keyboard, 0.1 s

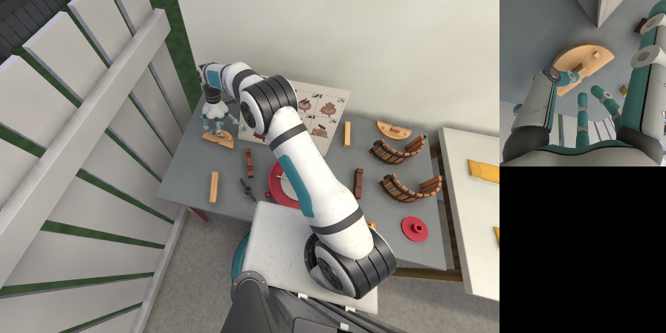R -139 768 541, 2 96 -27, -39 -24 -89, 30, tips 0 -23 147, 111 -36 131, 13 18 146, -14 18 147, -111 -36 131. Base. Camera 843, 0 91 42, 100 0 0

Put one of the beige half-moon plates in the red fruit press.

> f7
